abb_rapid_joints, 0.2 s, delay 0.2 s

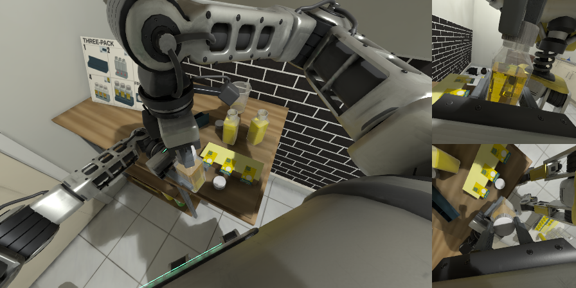R joints 93 24 -78 124 -81 100 -166, 295 -44 244, 0 0 -100, -100 5 0, 42. L joints 49 14 -71 72 -40 95 -96, 281 -53 153, -85 -52 0, -52 85 0, 52. Torso joints 412. Base. Head -24 52. Camera 109 -30 497, 56 -25 -79, -41 -91 0
T_ROB_R: MoveAbsJ [92.5,23.8,-77.8,123.9,-80.6,99.8,-165.9], vmax, fine, tool0;
T_ROB_R: g_MoveTo 41.6;
T_ROB_L: MoveAbsJ [49.2,14.1,-71.4,72.0,-40.0,94.9,-96.3], vmax, fine, tool0;
T_ROB_L: g_MoveTo 51.9;
Set_torso [411.6];
Set_base [0.0,0.0,0.0];
Set_head [-24.0,52.1];

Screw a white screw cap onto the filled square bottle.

T_ROB_R: MoveAbsJ [93.9,24.2,-79.1,124.0,-80.2,98.2,-131.9], vmax, fine, tool0;
T_ROB_R: g_MoveTo 31.7;
T_ROB_L: MoveAbsJ [49.2,14.0,-71.5,72.1,-40.0,94.8,-96.3], vmax, fine, tool0;
T_ROB_L: g_MoveTo 41.9;
